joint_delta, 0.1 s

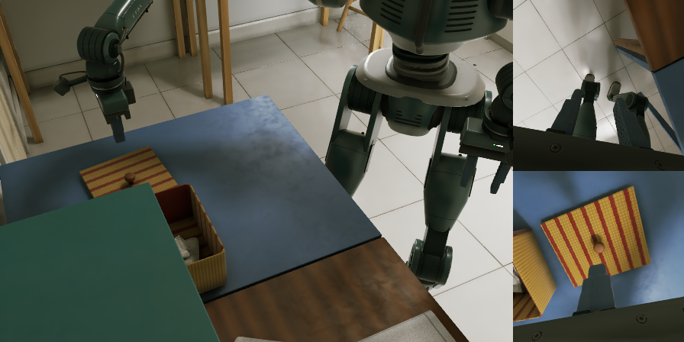R joints 98 75 -110 78 -86 79 -134, 443 -532 150, 0 0 -100, -69 -73 0, 0. L joints 96 52 -104 129 88 -79 81, 342 170 170, 0 -3 -100, 7 -100 3, 41. Torso joints 394. Base. Camera 1168 81 865, -68 -29 -67, -38 93 -1

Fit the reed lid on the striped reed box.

R491498498497501490499515 B500500500
